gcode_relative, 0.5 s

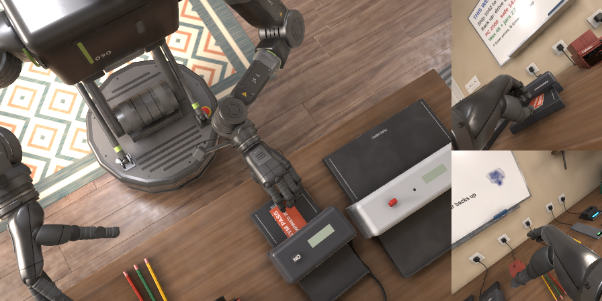R 511 -203 336, 68 59 -44, 68 -73 6, 96, tips 15 -12 123, 21 106 124, 4 106 125, -13 107 122, -28 104 102. L 551 132 41, 77 5 -63, -63 -5 -77, 15, tips 15 -35 124, 21 -64 125, 4 -64 125, -13 -68 122, -28 -70 109. Camera 588 -43 933, -22 14 -96, 52 85 1

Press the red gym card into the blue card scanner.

T2 G91 G1 X13.8 Y1.0 Z0.2 A0.0 B0.0 C0.0 S15.5
T2 M100 (thumb) -0.9 -2.9 0.2
